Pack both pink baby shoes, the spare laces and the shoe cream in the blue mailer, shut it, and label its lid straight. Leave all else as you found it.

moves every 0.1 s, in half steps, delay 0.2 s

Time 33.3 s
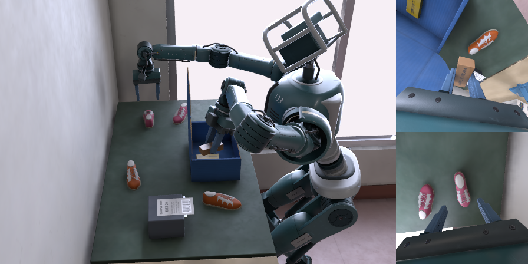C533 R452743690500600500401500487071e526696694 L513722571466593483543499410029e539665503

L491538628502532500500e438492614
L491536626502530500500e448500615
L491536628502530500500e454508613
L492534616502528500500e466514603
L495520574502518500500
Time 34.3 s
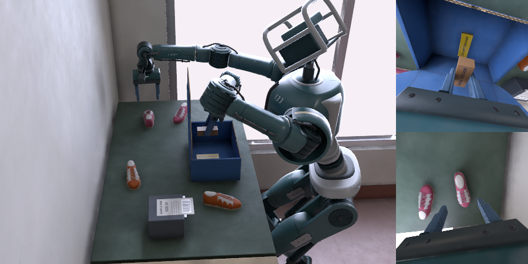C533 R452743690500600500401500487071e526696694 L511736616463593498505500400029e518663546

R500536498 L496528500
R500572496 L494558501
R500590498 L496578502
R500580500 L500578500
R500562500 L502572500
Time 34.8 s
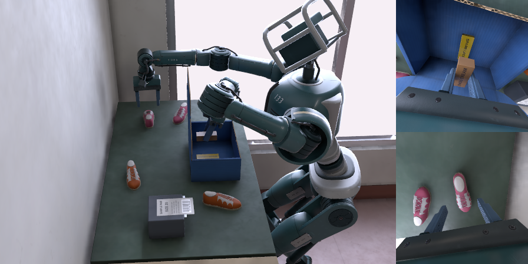C533 R452752690500600500401500487071e526700695 L510743616463593498505500400029e516666547

R500546500500500500460 L500564500
R498524498500500500460 L500548500
R500508498500500500460 L500534500500500500510e494512513
R500500500500500500460 L502518500
R500500502500500500460
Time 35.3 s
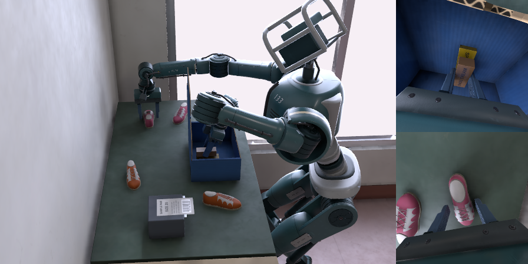C533 R451765689500600500401500487056e526707695 L510760616463593498505500400029e512675552

R500500500500500500460
R500500500500500500490
R500500500500500500490
R500500500500500500490
hold
R500498500 L500498500
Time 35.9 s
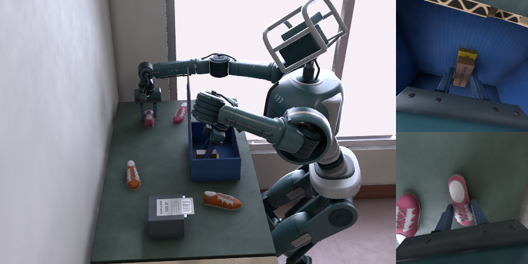C533 R451765690500600500401500487040e526707695 L510761616463593498505500400039e511675553

R500486500 L500490500
R500466500 L500472500
R500436500 L498436500
R504412498500498500500 L498402498500500500494
R520404498500490500500 L505388491500492498500
R540412499500480500500 L513392477503484492500
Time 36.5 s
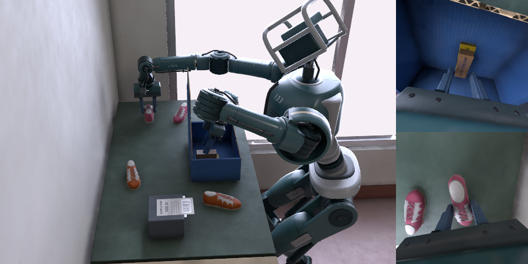C533 R451755690500600500401500487040e526703695 L510752616463593498505500400039e513672551

R566430500498468500500 L525410457508468487500
R587442496498458498500 L538424436510452481500e535472422
R605448494500448498500 L548430419513440475500e543478408
R615448496500444498500 L553430414515434472500e550488397
R622446494498442498500 L546432415517432472500
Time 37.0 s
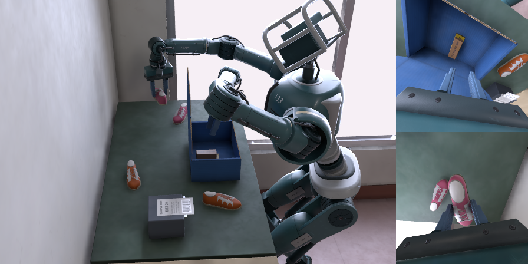C533 R467736689500600500408500462040e535694711 L516727606474596496532504405033e521661536

R622448492498440498500 L533436421517434474500
R615454485498442498500e565476548 L508440428519432476500
R606462474500446498500e554472535 L485442436521430476500
R592470458500452498500e532480518 L452450446527428479500
R577480443498456498500e511490505 L418456458530428483500
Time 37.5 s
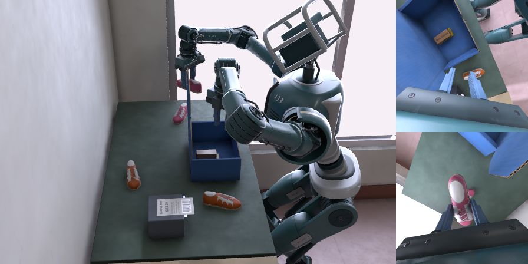C533 R497723686499600500439499421040e553690728 L523710585498600505580505441033e534663510

R561492427498462496500e489488489 L393464467530430487500
R547500411500466498500 L382468474529430491500
R533510395500472498500 L411478483521450494500
R520520382498478498500 L459492493
R513526375498480500500e428486427 L490500501
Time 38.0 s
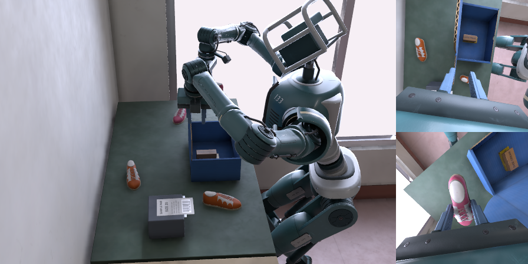C533 R514720668499600501470501405040e555686728 L500699575500595533600500500033e540670498

R512528368498480500500e427486415 L500502502500500502500
R510528366498482500500e431490405 L500500500
R508530368498482500500e436496396
R508528368498482500500
R508528368498482500500
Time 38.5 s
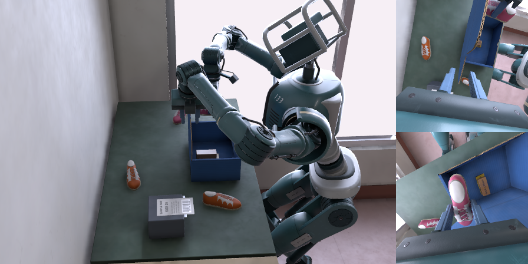C533 R517726635501600501487501401040e537682709 L497698575498594534600500505033e540671498

R508528368498482502500
R507528370498482502500
R505520406498486502500
R501510456
hold
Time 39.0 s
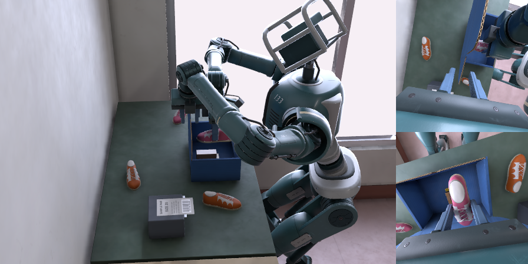C533 R519734601500600500504500400040e524683678 L497698575498594534600500505033e540671498

hold
R500532500
R500566502
R500584504
R500586502e492538497
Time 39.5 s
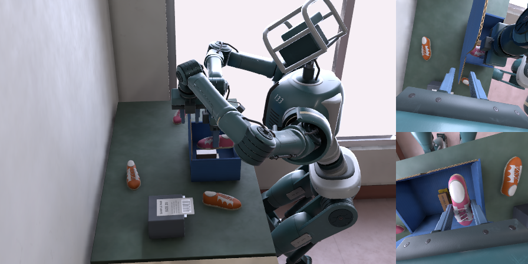C533 R519739599500600500505500400040e523685674 L497698575498594534600500505033e540671498

R500584500e494532497
R500578498500500500500e495536493
R500558500
R500538500500500500510
R500518500
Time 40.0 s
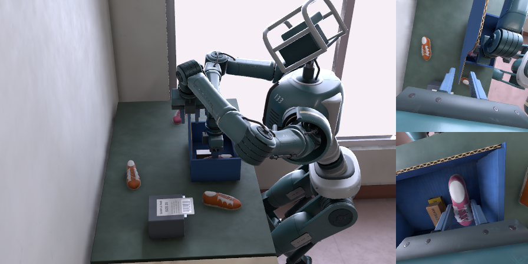C533 R519760599500600500505500400040e521695673 L497698575498594534600500505033e540671498

R500506500
hold
hold
R500490500
R500474500
R500440500
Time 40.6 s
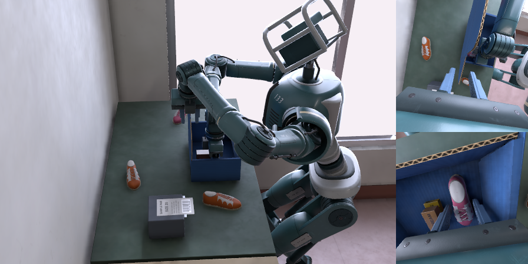C533 R519763599500600500505500400050e521698673 L497698575498594534600500505033e540671498

R500412500
R500396502500502500500
R501398510500506500521
R504412533500516500500
R507428561500528498500
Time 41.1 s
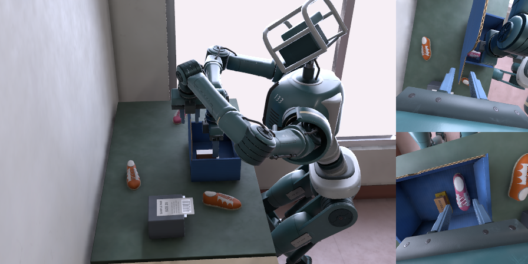C533 R519744599500600500504500400051e522690674 L497698575498594534600500505033e540671498

R509448592500540498500
R511460610502550500500e536474605
R512466618502554500500e547476610
R512468618502554498500e556482607
R510470620500554498500e564492606
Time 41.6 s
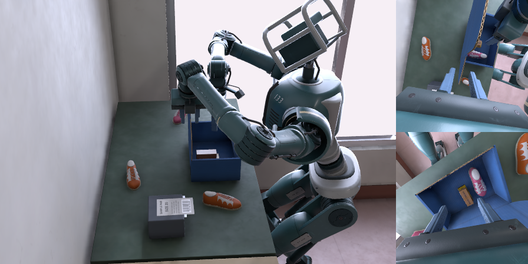C533 R521728620499600500472500404071e528681691 L497698575498594534600500505033e540671498

R508472618500556498500e571498601
R501478615500556500500e572504589
R491486608502554500500e568512574
R478498602502554498500e561518564
R466508597502554498500e552520551
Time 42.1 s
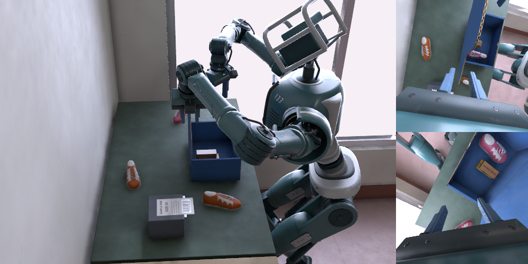C533 R523721650499600499430499429071e546679718 L497698575498594534600500505033e540671498

R453520591502554500500
R444530584502554500500
R430542580500556500500
R421550573500556500500
R415556571502554500500
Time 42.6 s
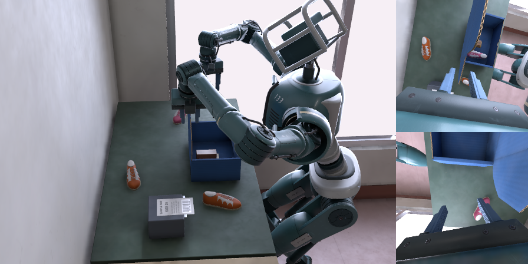C533 R513725674500600500404500471071e558685730 L497698575498594534600500505033e540671498

R411556568502554500500
R411558568502554502500e479516489
R416556563502550502500e476512485
R447534540502532502500
R478514514
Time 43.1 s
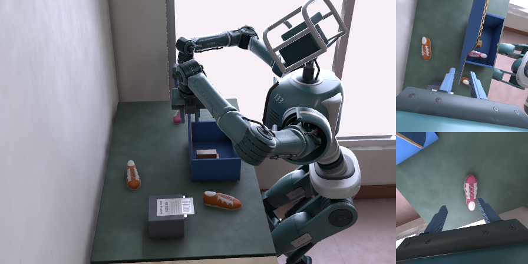C533 R491740693501600500402501520071e556691730 L497698575498594534600500505033e540671498

R496500500
hold
hold
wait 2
R498498498
hold
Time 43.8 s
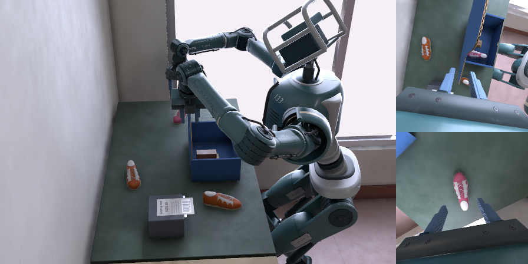C533 R486743696500600500404500529071e553692729 L497698575498594534600500505033e540671498

hold
hold
R500538498500502500500
R500574496500506500500
R500590498
R500580498
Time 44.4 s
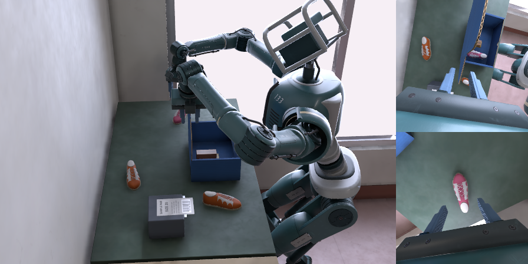C533 R486747696500600500405500530071e553693729 L497698575498594534600500505033e540671498

R500564498
R500546498498500500460
R500524500498500500460
R500508500500500500460
R500500500500500502460
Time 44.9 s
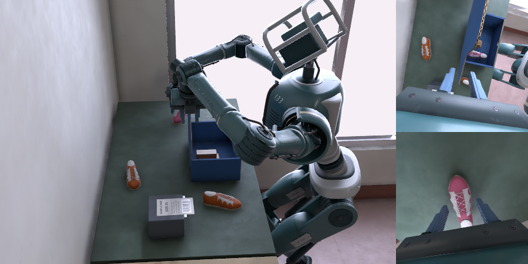C533 R486764695501600500405501532062e552700729 L497698575498594534600500505033e540671498

R500500500500500500460
R500500500500500500460
R500498500
R500486500
R500470500
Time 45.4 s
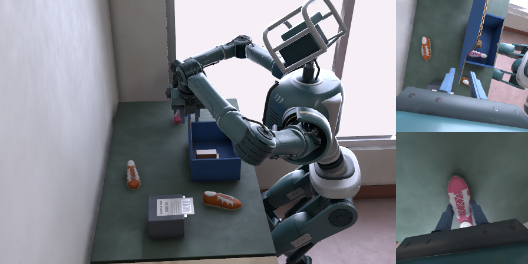C533 R486765695500600500405500532040e552701729 L497698575498594534600500505033e540671498

R500440500
R502416500
R515408496500490500500
R532416488500478500500e519464508
R559432479500460500500e530468516
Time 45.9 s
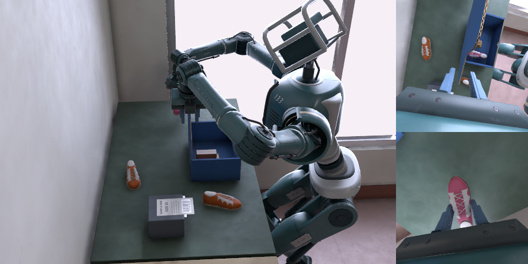C533 R486751695500600500405500531040e553697729 L497698575498594534600500505033e540671498

R582448469500444498500
R597458463500434498500
R602462458500428498500
R593468449500426498500
R576474438500426498500
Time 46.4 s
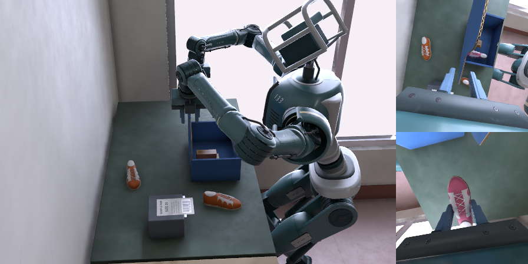C533 R505735688500600500401500486040e562691734 L497698575498594534600500505033e540671498

R555484426498426498500
R538490416498426498500e463482475
R521498404498426498500e442480461
R504504396500426500500e426482445
R489512388500426500500e414488429
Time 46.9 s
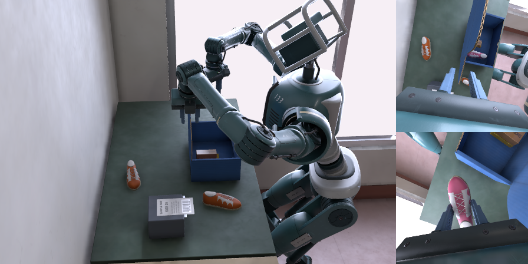C533 R521730670500600500431500428040e561688733 L497698575498594534600500505033e540671498

R482514383498428500500e411494415
R478514379498426500500e416498410
R479514387498430500500
R486510428498456502500
R493504471
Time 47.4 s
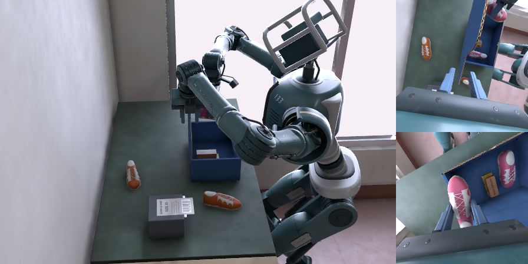C533 R517733640501600500491501400040e540685714 L497698575498594534600500505033e540671498

hold
hold
hold
hold
R500500502
R500500502
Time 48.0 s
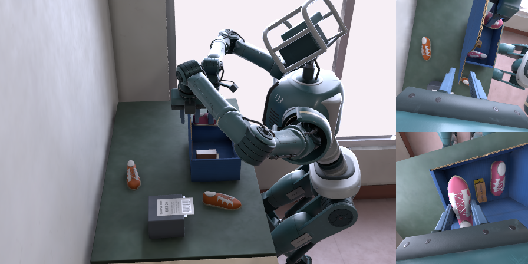C533 R516734634500600499503499400040e534686706 L497698575498594534600500505033e540671498

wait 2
R504532500500498500500
R508566499502496500500
R508586499
R504586498
R502584500
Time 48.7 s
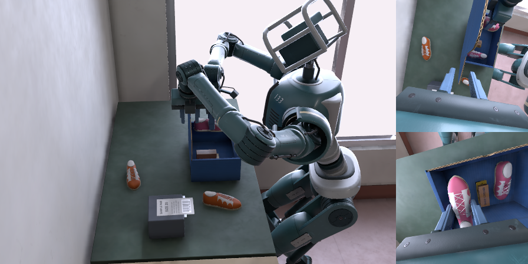C533 R517743634500600500505500400040e533689707 L497698575498594534600500505033e540671498

R500578500498500500500e496536500
R500560500
R500538500500500500510
R500518500
hold
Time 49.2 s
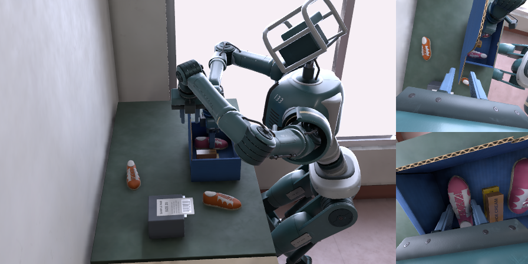C533 R517762634500600500505500400040e532699707 L497698575498594534600500505033e540671498

hold
hold
R500490500
R500474500
R500442500
R500412500
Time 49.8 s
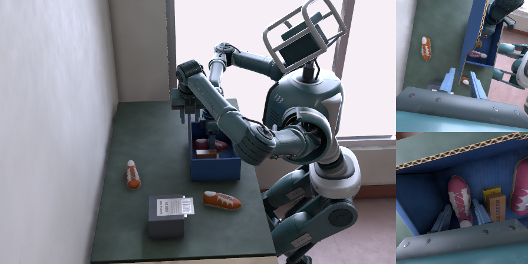C533 R517762634500600500505500400050e532700707 L497698575498594534600500505033e540671498

R500394500500502500500
R502396502498508498483
R509406507496522496500e517450508
R516418514497536492500
R522430519495550489500
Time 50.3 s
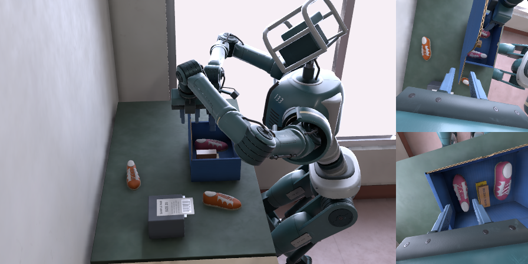C533 R517739634501600499501499400045e533690707 L497698575498594534600500505033e540671498

R525438523493560487500
R527442525492566485500
R527444523492566485500e540474537
R519446522491564487500
R511450523493562487500
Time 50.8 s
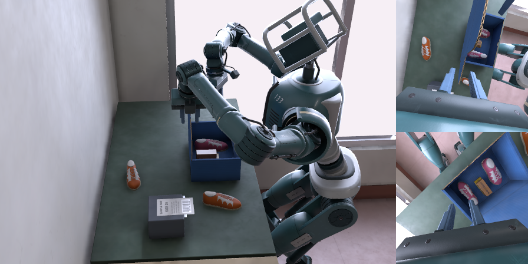C533 R524721640509599491453496412033e541681714 L497698575498594534600500505033e540671498

R499454524493558487500
R487456523493554489500
R467456526491556491500
R444458530491556491500
R416462532493550493500e506490501
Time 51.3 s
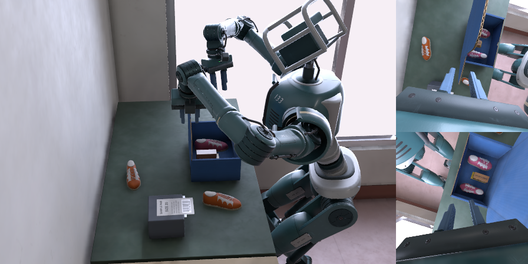C533 R524709645511597478414498449033e550677721 L497698575498594534600500505033e540671498

R398470532492542497500e491490487
R386474531492538499500e481492478
R390478529494534499500
R429486518496522500500
R471496507
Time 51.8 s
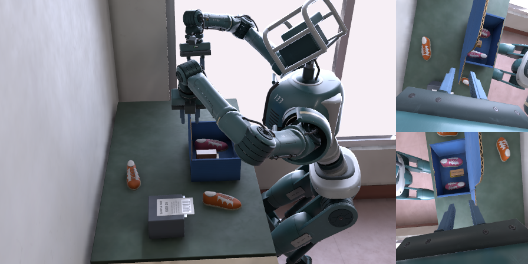C533 R500700654504594467401500488033e550675720 L497698575498594534600500505033e540671498

L502500500
hold
hold
hold
hold
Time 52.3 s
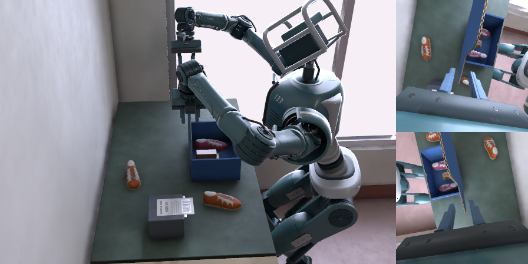C533 R494698656502594466400500495033e547675718 L497698575498594534600500505033e540671498

R500500498
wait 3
L498500500 B499500500
R498500500 L496500502 B498500501
R496500502 L494500501 B497499502
R494502501 L492500501 B497498502
R492502503500502500500 L488500503 B495498503
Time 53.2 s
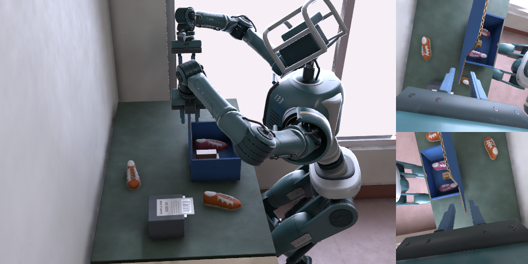C533 R494698655502594466400500495033e548675717 L497698575498594534600500505033e540671498

R490500503 L485500504500502500500 B494498504
R488498503500502500500 L484500502e493492509 B492497504
R485500504500502500500 L480500502500502500500 B491496505
R483502506500502500500 L477500505500502500500 B490496506
R481500504500504500500 L475500505 B490496506
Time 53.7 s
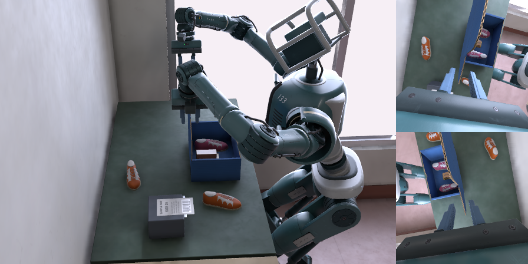C533 R494698655502594466400500495033e548675716 L497698575498594534600500505033e542670500

R479500504 L471500503500502500500 B489496506
R479500506500504500500 L469500504500504500500 B487495507
R479500506 L469500506500504500500 B486495508
R477498505500504502500 L469500506500504502500 B486495509
R475500507 L465500504500504502500 B486495509
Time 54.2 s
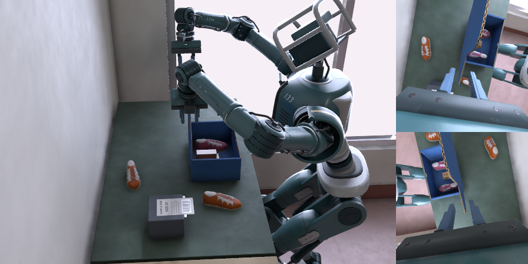C533 R494699656502594466400501495033e550675715 L497698575499594534600499505033e547670504

R473502507500504500500 L463500506500504500500 B485494509
R475500507500504500500 L463500508 B484494509
R475500507502504500500 L463500508500504500500 B484493509
R475500507502504500500 L463500506 B484493509
R471500507500504500500 L461500505500504500500e480494530 B484494509
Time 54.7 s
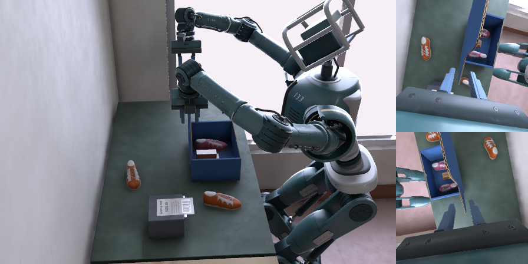C533 R494699656502594465400500495033e552675711 L497698575499594534600500505033e553669510

R471500507500504500500 L461500507500504500500 B483494510
R473500505500504500500 L461500505500504502500 B483494510
R475500507500504502500 L463502506500504502500 B484493510
R475500509500504502500 L463500508 B485494509
R473500507500504500500 L463500506500504500500 B485494508
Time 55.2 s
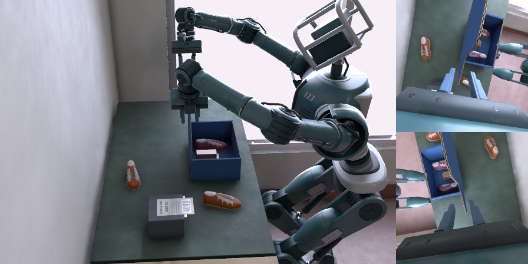C533 R495698656502594466400501495033e555675707 L497698575499594534600500505033e559669519

R475502505500504500500 L465500506 B485495508
R477500505500504500500 L467500506500504500500 B486495508
R477500505 L469500506 B486495508
R477500505500504500500 L469500504500502500500 B487495508
R481500506 L473500505500502502500 B488495507
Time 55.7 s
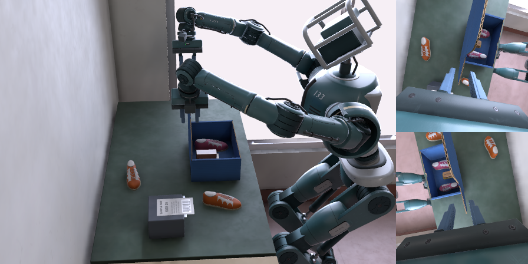C533 R495698656502594466400500496033e558675702 L497698576499594534600500504033e563670528

R483500506 L475500505500502502500 B489495506
R483502504500502500500 L475500505500502500500 B490496506
R486500502 L479500504 B491497506
R486500500502502500500 L482502502500502500500 B492497505
R490500503 L484500502 B494497503
